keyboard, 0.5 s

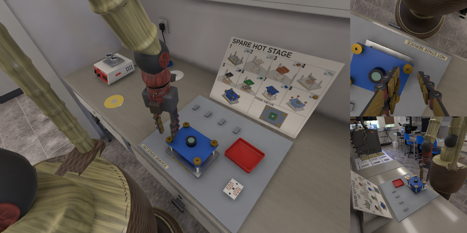R -75 466 374, 0 100 0, -94 0 33, 38. Base. Camera 615, -8 73 68, 99 10 0

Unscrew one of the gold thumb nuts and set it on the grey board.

> f33 s4 e1
